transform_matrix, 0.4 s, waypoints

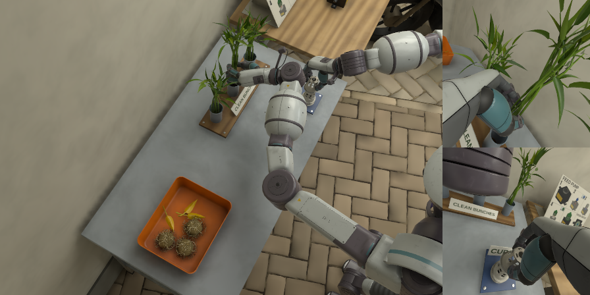R 684 -374 136, -1 5 -100, 95 -32 -2, 34, tips 22 31 153, 30 86 154, 6 84 154. L 964 -209 197, 82 -30 -49, -35 -94 -1, 20, tips 21 -36 152, 33 -75 155, 9 -77 154. Base. Camera 426 689 1598, 24 -37 -90, -82 -57 2
right matrix: 0.317 0.949 -0.008 0.684 0.947 -0.316 0.050 -0.374 0.045 -0.024 -0.999 0.136; gripper: 0.034; thumb: 0.022 0.031 0.153; index: 0.030 0.086 0.154; middle: 0.006 0.084 0.154
left matrix: 0.454 -0.351 0.819 0.964 -0.180 -0.936 -0.302 -0.209 0.872 -0.010 -0.489 0.197; gripper: 0.020; thumb: 0.021 -0.036 0.152; index: 0.033 -0.075 0.155; middle: 0.009 -0.077 0.154
base: 0.000 0.000 0.000

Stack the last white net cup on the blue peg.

right matrix: 0.317 0.949 -0.008 0.681 0.947 -0.316 0.050 -0.373 0.045 -0.024 -0.999 0.109; gripper: 0.019; thumb: 0.024 0.059 0.144; index: 0.029 0.067 0.149; middle: 0.006 0.074 0.150
left matrix: 0.455 -0.352 0.818 0.958 -0.180 -0.936 -0.302 -0.209 0.872 -0.010 -0.489 0.162; gripper: 0.005; thumb: 0.025 -0.068 0.140; index: 0.031 -0.059 0.149; middle: 0.008 -0.064 0.149
